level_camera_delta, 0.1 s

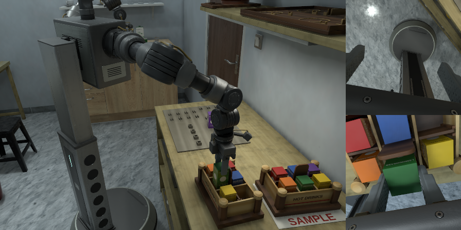R 162 606 750, 0 100 0, 25 0 -97, 42. L -310 354 1562, 0 100 0, 69 0 -72, 110. Base. Camera 770, -1 46 89, 100 2 0

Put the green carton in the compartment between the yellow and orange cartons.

R500519501500500500490 L500500500
